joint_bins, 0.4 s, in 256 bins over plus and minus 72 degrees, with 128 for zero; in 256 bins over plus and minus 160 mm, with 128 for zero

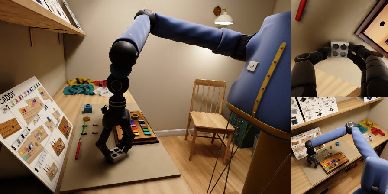R joints 101 10 -113 94 -68 9 -45, 752 83 843, 0 0 -100, -79 -62 0, 49, tips 0 -36 176, 15 35 178, -15 35 178. Torso joints 659. Base. Camera 740 645 1237, -15 -94 -30, -99 13 8

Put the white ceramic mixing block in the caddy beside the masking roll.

134 137 130 138 125 130 134 57 128 128 128 128 128 128 128 128 128 129 128 128 128
